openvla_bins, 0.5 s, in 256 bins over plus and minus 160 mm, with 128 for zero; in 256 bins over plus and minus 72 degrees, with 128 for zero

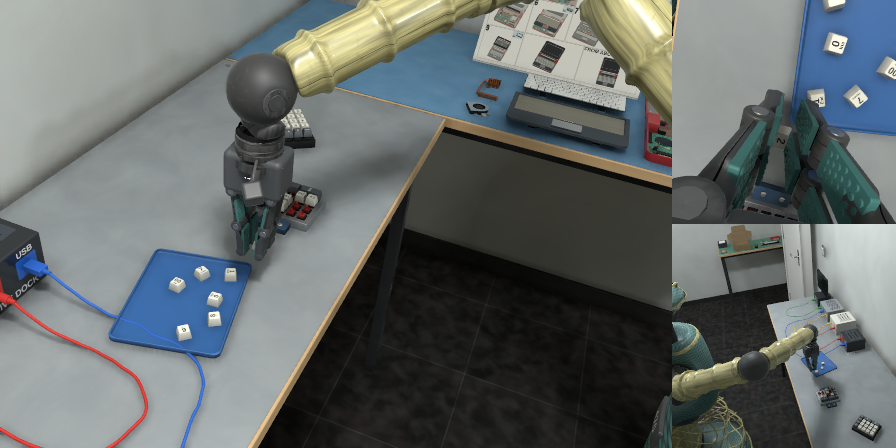R -114 21 951, -10 80 59, -95 -26 19, 14. Camera 670, 10 -80 -60

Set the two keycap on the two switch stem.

156 78 204 127 132 131 22
